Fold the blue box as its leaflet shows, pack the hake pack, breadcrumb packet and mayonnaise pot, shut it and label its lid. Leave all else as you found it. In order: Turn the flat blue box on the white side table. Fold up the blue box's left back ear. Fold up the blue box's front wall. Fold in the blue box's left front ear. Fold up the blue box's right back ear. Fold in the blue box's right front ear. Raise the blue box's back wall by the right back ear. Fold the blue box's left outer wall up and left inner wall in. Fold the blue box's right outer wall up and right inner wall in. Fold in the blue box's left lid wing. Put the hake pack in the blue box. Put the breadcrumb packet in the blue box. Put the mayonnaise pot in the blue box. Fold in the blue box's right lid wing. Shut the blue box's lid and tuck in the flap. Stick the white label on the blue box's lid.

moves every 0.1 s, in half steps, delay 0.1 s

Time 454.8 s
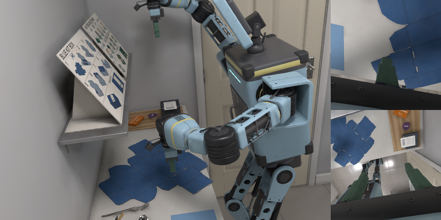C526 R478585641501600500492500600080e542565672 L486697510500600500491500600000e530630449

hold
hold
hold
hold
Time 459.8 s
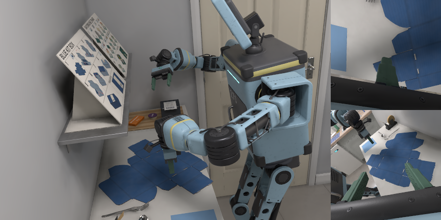C526 R475654624492549413406526524080e546653702 L485697509500600500490500599000e530630447

R466586430510478507500e433552443
R473584417513474506500e429542436
R479580406517470508500e425536428
R486576399520468510500e426528420
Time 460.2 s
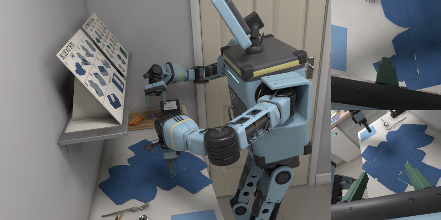C526 R469673607507557418402520506080e531663688 L485697509500600500490500599000e530630447

R493570394521466513500e429516417
R500562395524464516500e430506413
R503556401526462516500e434500412
R506548406528462517500e440492411
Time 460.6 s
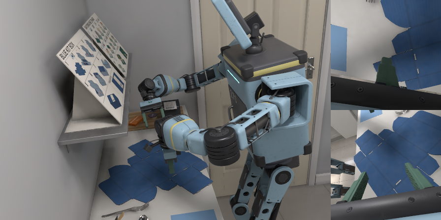C526 R469687584521571433402510481080e515666669 L485697509500600500490500599000e530630447

R507542415528464520500e447484415
R507534426528466520500e454478419
R506528436528468520500e462476423
R504522445525470520500e469476429
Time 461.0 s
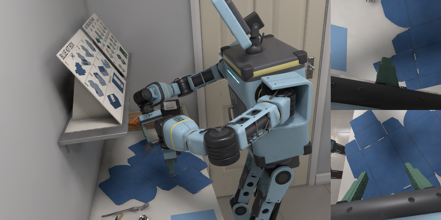C526 R470695567525586456410503456080e505661650 L485697509500600500490500599000e530630447

R503516455524474519500e475476438
R502512464521478516500e482478449
R500508473516482515500
R499506480513486512500
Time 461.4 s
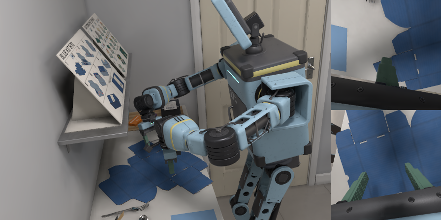C526 R471698559519595474419501441080e500657638 L485697509500600500490500599000e530630447

R499502486510490509500
R500500492506494505500
hold
R500502500
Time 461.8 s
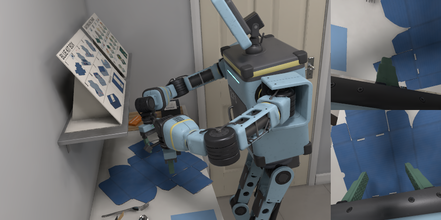C526 R471698557516597480422500437080e499655634 L485697509500600500490500599000e530630447

hold
hold
R490534493500502500500 L470514497496500499500
R479568487 L439526493493500499500
R475584486 L427534494490502499500
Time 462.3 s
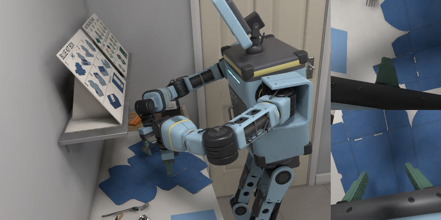C526 R469706555517597480422501438080e500658632 L479700509501600497490503599000e526631451

R475576486 L427530494492502500500
R485566492 L430530494492500500500
R496552496 L434530492492500500500
R499540499 L459518498
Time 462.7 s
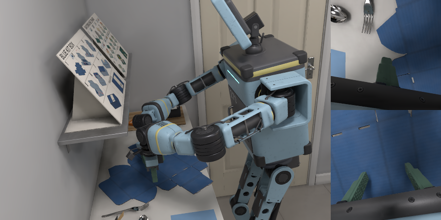C526 R465719553517597480422501438080e502662627 L465706507501600492490508599000e521634459

R497532500 L484506499
R500518500 L497500500499500501500
R503514500500502500500
hold
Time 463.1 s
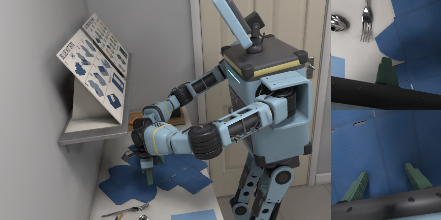C526 R465723553516597480422500438080e503663625 L462707507501599490490510599000e518635463

hold
hold
hold
L499496499
L496496499
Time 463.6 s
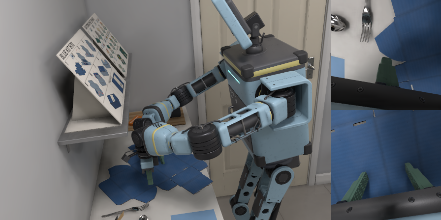C526 R465723553516597480422500438080e503663625 L462707507501599490490510599000e518635463

hold
hold
hold
R504514501500514500500 L500506500
R506514503500526500500 L500514500
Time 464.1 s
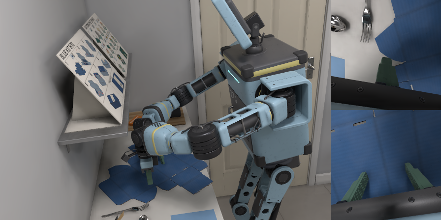C526 R465723553516597480421500438080e503664626 L462707507501599490490510599000e518635463

R506514503500532500500e504512525 L499516499
R509514502499534501500e506512527 L499514499
R509514502497534500500 L500516500
R510514501499532499500 L500514500
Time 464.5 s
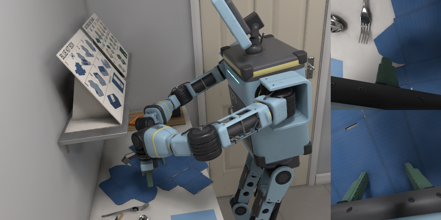C526 R465723554511597478411500455079e503665629 L462710507501599490490510599000e518637464

R510514501499532499500 L500518500
R510514501499534501500 L499516499
R507514504499534501500 L499516499
R508514500499530499500 L500518500
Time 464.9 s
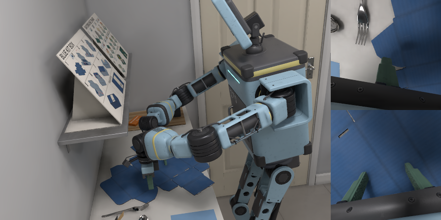C526 R466723555506597475403500477079e505667633 L462714507501599490490510599000e518639465

R507518498500520500500 L500526500
R507520498 L499532499
L499534499
L500528500
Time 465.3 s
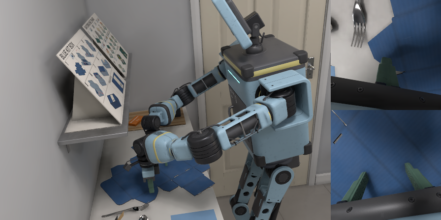C526 R467723555503597475400500490079e506668635 L462720507501599490490510599000e518642466

L499516501
hold
hold
L499492499
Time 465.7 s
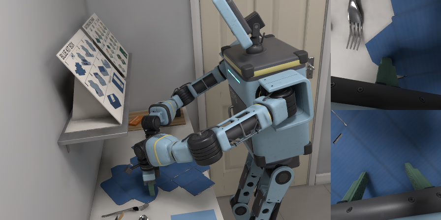C526 R467723555502597475400500490079e506668635 L462722507501599490490510599000e518643467

L503480500500498500500
L523480502500484500500
L547490505500472500500
L557498505500466500500
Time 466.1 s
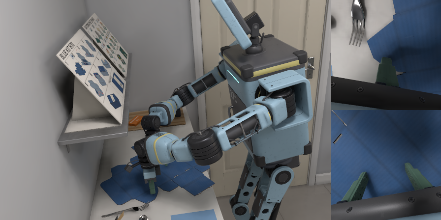C526 R467723555503597474400500490079e506668635 L464719507501599490485510598000e518642464

L557500505500464500500
L557502508500464500500
L557502508501464499500e516496476
L558502507501464499500
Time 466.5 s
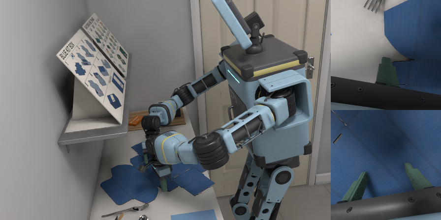C526 R467723555503597475400500490079e506668635 L478719509504599490457510590000e523641457

L554502506500466500500
L534516504500480500500
L510526501
L500520500
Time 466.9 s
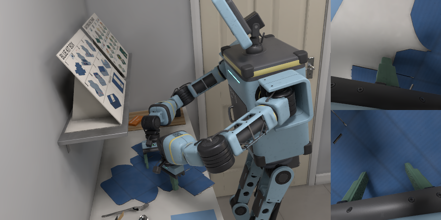C526 R467723555503597475400500490079e506668635 L487721510505600492441510580000e526642454

hold
hold
R504516498 L472500477
R504512498 L444500461500498500500
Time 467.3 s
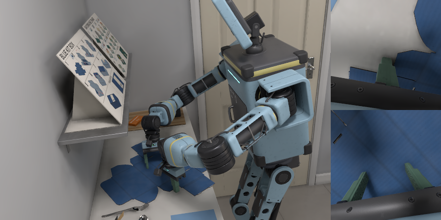C526 R467723555503597475400500490079e506668635 L487723510506600492441510580000e526643454

L433500464
L438500482
R504512498 L449500497
L461500505500502500500
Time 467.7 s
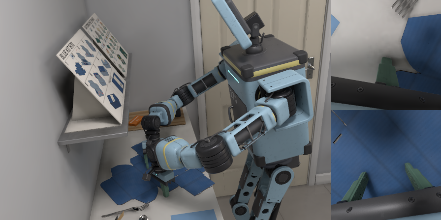C526 R467723555503597475400500490079e506668635 L475723504506600492440510579000e524643457

R505512497 L463500505500508500500
L461502505500516500500
R504512496 L452502508500522500500
R503512494 L447502511500528500500
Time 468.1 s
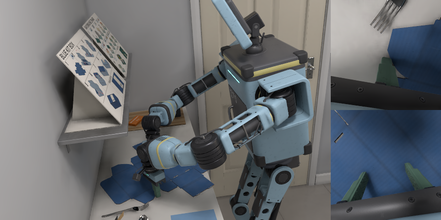C526 R467723555502597475400500491079e506668635 L466722505506599491447510584000e519644465

R503512494 L443500513501532501500
R503512494 L441500517500534503500
R504512493 L443502522500534503500
L446502524500534500500
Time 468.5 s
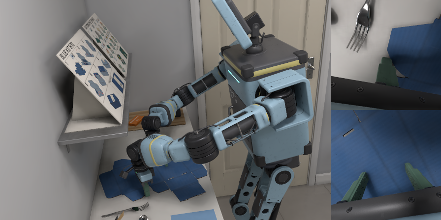C526 R467723554503597475400500491080e506668634 L454722508503599490468510594000e514645476

R503512494 L453500525500530500500
R503512494 L462502525501524501500
L471502520501518501500
R504512496 L481502515500514500500
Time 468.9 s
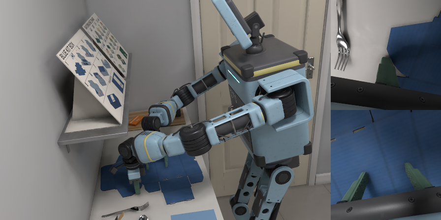C526 R467723553502597475400500491080e505668633 L445722512502599490488510599000e511646488

L489502509
hold
L500502503501500501500
hold
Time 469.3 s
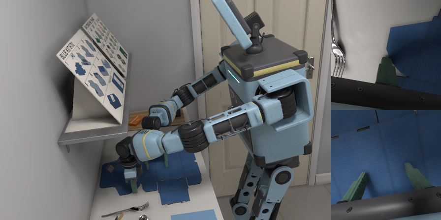C526 R467723553502597475400500491080e506668633 L443722513501599489492511599000e510646491

hold
R503500497 L513496485500496500500
R503490500 L531488469500494500500
R495488509499498501500 L553486462
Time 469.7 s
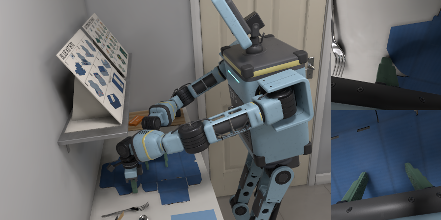C526 R467723553503597475400500491080e505668633 L445721512501599489491511599000e512645483

R487494521499496501500 L569490474
R491508519 L569502492501498499500
R498516509 L554508506
R500520500 L532518507
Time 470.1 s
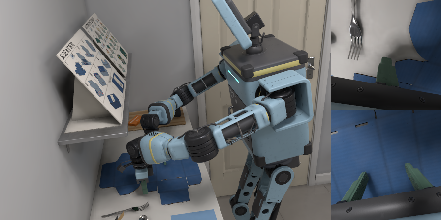C526 R466722556502597474401499489080e506668635 L458720507500599490489510599000e517642468

R499520499 L511524502
R499520499 L503518500
hold
hold
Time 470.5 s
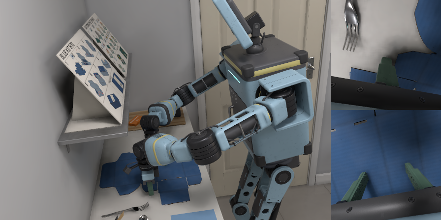C526 R466723556503597474401500489080e506668635 L461723508501599490489510599000e517644468

hold
L498500509
L495498517500498500500
L495496520
L495496512
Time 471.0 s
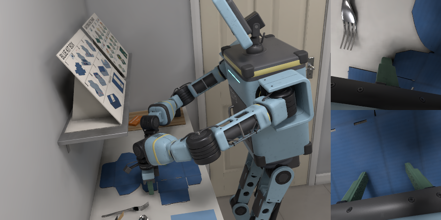C526 R466723556503597474401500489080e506668635 L461723510501599490488510599000e517644470

L496492507
L497486506
L496476507
L495472512
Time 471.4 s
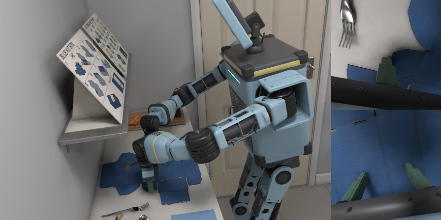C526 R466723556503597475401500489080e506668635 L461720511501599489488511599000e516642470

L495468517
L494466522
L493470529504500501500
L492474533507500501500
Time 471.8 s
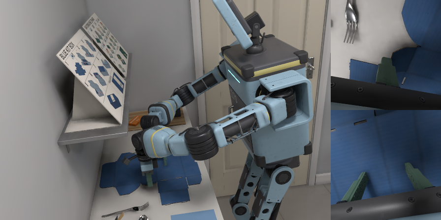C526 R466723556503597475401500489080e506668635 L460713514501599489488511599000e515639471

L491480540511500502500
L491488546517500502500
L490498550524500503500
L489510552527500503500
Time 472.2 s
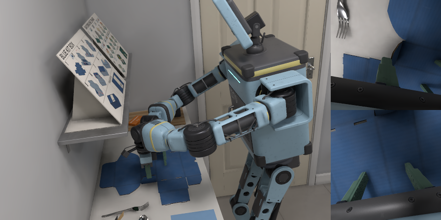C526 R466723556503597474401500489080e506668635 L459708521500600497488503599000e514638472

L490524547529500504500
L491536540530500505500
L492540530531500504500
L494538522529500504500
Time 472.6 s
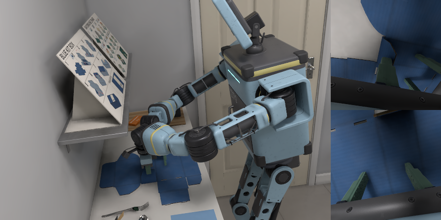C526 R466723556503597474401500489080e506668635 L458712532498598518488482598000e516644472

L496536513517500502500
L499524507506498500500
L511484494501486496500
L527444479500472492500e512462454
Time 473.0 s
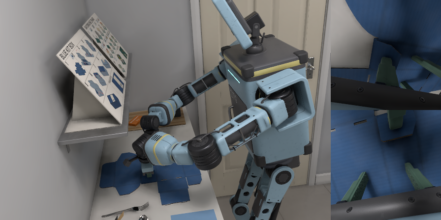C526 R466723556503597474401500489080e506668635 L457718535496595531488469594000e518650471

L535432475499466489500
L542448484498466487500
L548468497496468486500
L554484506494468486500
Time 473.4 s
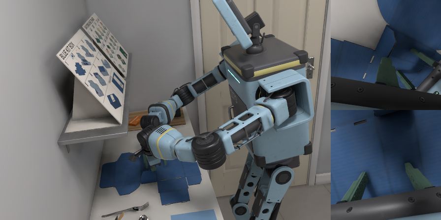C526 R466723556503597474401500489080e506668635 L465706531496596529464471589000e521643461

L560496511492468488500
L562502515492468488500
L562504518492468485500
L560506517492468485500
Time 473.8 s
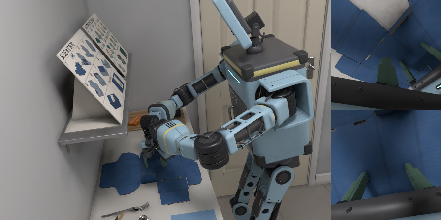C526 R466723556503597474401500489080e506668635 L480704534498597523439481577000e522640458

L558508520491468486500
L557510524491468489500
L553510528490468491500e487500518
L550512528490466491500e484502524
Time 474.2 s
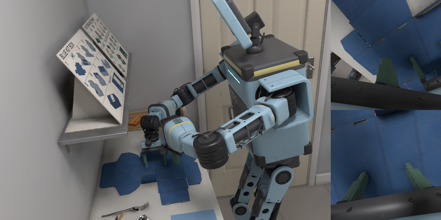C526 R466723556503597474401500489080e506668635 L492705538502599517423491563000e522641459

L547514529491466492500e486506528
L548514530491466492500
L547514531488466492500
L547516531488468492500
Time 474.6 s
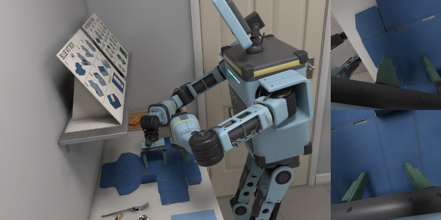C526 R466723556503597474401500489080e506668635 L504708546505599510408501538000e517643467

L547516531491468492500
L546516530490466493500
L540518528490466493500
L532524524493466493500
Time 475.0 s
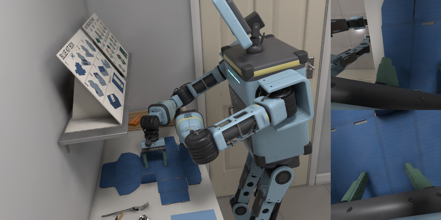C526 R466723556503597474401500489080e506668635 L515712553508600503401508514000e515647476

L516536515496466496500
L503544505496468499500
L496542502497480500500
L496532499500492500500
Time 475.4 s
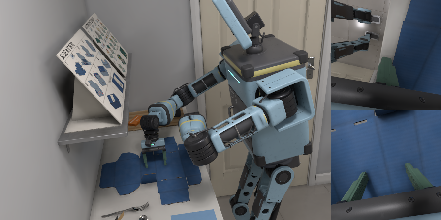C526 R466723556503597474401500489080e506668635 L518719555510599501401510491000e515652479

L497518497
hold
hold
hold
hold
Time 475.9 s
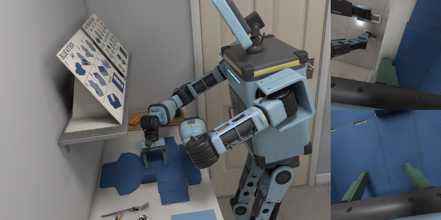C526 R466723556503597474401500489080e506668635 L518723555510600501401510488000e516654479

L497502500
hold
L497504500
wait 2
L491502498
L484500494
L483500492
L486500495
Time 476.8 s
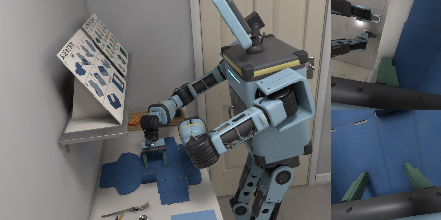C526 R466723556503597474401500489080e506668635 L516723555510599501401510488000e516654478

R500520500500500500500 L487494496
L489486498
L489476498
R503520500 L486470498
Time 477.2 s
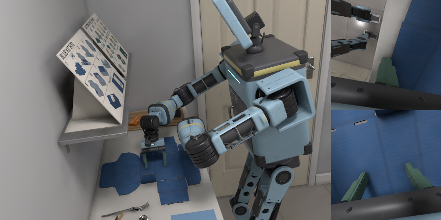C526 R465723556503597474401500490080e506668635 L516721554511599502401511488000e516653478

L480466498
L477464498
L470464497
L466466496
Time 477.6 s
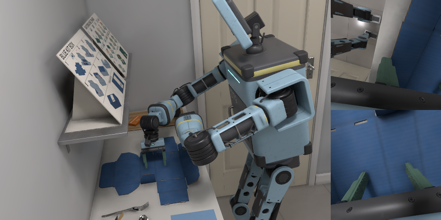C526 R465723556503597474401500490080e506668635 L514715554511599501401511488000e515650477

L460472497500500503500
L457478497
L452484494499500510500
L449492494499502516500
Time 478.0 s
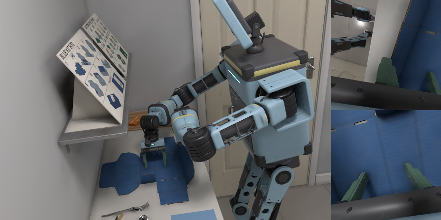C526 R465723556503597474401500490080e506668635 L508708553511599501401511488000e514645477

L449500491504508520500
L450506487508516521500
L451510480511522523500
L453514477510526525500
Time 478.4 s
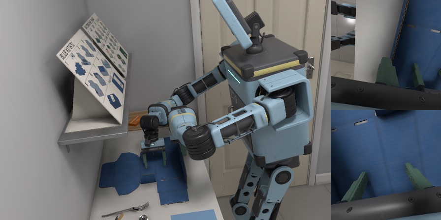C526 R465723556503596474401500490080e506668635 L497706552497600505400497497000e515643473

L459522474507528525500
L466526472507528522500
L477528474504524514500
L486526477500518508500e509500481
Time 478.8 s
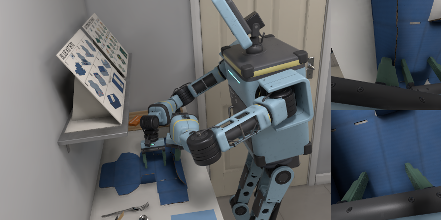C526 R465723556503596474401500490080e506668635 L489710547482597514403480517000e519644465

L492516485497514506500
L502504489496512502500
L529486480491510495500
L558472469487512488500
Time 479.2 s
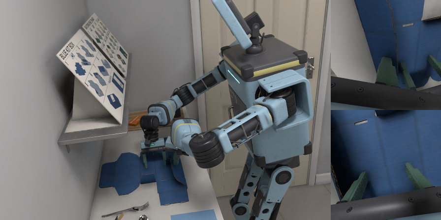C526 R465723556503596474401500490080e505668635 L490712545481597515406478527000e519642463

L575472455486512482500
L581482446488508481500
L576496442489504482500
L566506444491502484500
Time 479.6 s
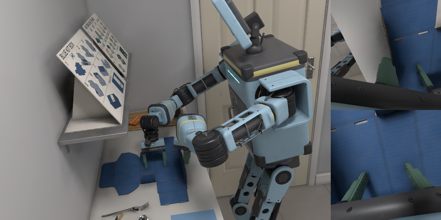C526 R465723556503596474401500490080e505668635 L506707535493600507407491536000e524639455

L541506467
L515504489498500496500
L500502500
hold
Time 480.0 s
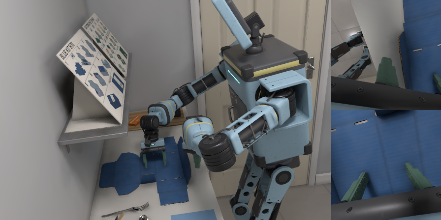C526 R465723556503597474401500490080e505668635 L513708529499600504407497536000e526639452

hold
L499500499
L499516489499504499500
L500544470496508499500
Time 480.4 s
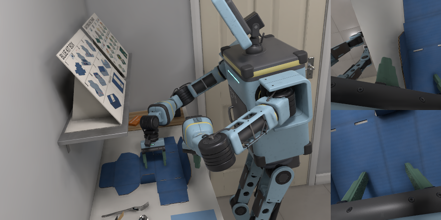C526 R465723556503596474401500490080e505668635 L513709528499600503407498537000e526639452

L501560466493510505500
L500560476495506512500e511522494
L484542485497502519500
L461518489497500527500
